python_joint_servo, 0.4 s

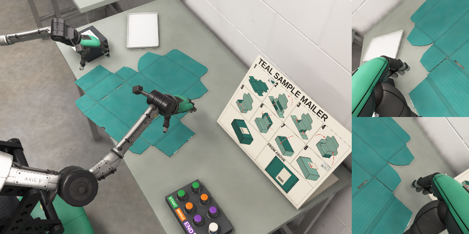R joints 51 24 -37 70 45 -65 -4, 637 -162 913, -3 0 -100, 90 43 -3, 96, tips 15 -12 123, 21 106 124, 4 106 126, -12 107 122, -28 104 102. L joints 25 43 -28 110 26 -80 43, 510 249 910, -4 0 -100, -99 -16 4, 96, tips 15 12 123, 21 -106 124, 4 -106 125, -13 -106 121, -27 -102 103. Torso joints 316. Base. Camera 244 -849 1947, 30 53 -79, 86 -51 -1
right.servo_j([0.888, 0.421, -0.640, 1.216, 0.787, -1.140, -0.064])
right.gripper.move(0.096)
right.move_thumb(0.015, -0.012, 0.123)
right.move_index(0.021, 0.106, 0.124)
right.move_middle(0.004, 0.106, 0.126)
right.move_ring(-0.012, 0.107, 0.122)
right.move_little(-0.028, 0.104, 0.102)
left.servo_j([0.441, 0.755, -0.484, 1.912, 0.448, -1.390, 0.747])
left.gripper.move(0.096)
left.move_thumb(0.015, 0.012, 0.123)
left.move_index(0.021, -0.106, 0.124)
left.move_middle(0.004, -0.106, 0.125)
left.move_ring(-0.013, -0.106, 0.121)
left.move_little(-0.027, -0.102, 0.103)
torso.move(0.316)
base.move(0.000, 0.000, 0.000)

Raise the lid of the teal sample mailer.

right.servo_j([0.845, 0.357, -0.674, 1.145, 0.632, -1.056, 0.116])
right.move_thumb(0.015, -0.013, 0.123)
right.move_little(-0.029, 0.104, 0.103)
left.servo_j([0.433, 0.657, -0.541, 1.801, 0.294, -1.379, 0.880])
left.move_ring(-0.013, -0.107, 0.121)
left.move_little(-0.028, -0.105, 0.102)
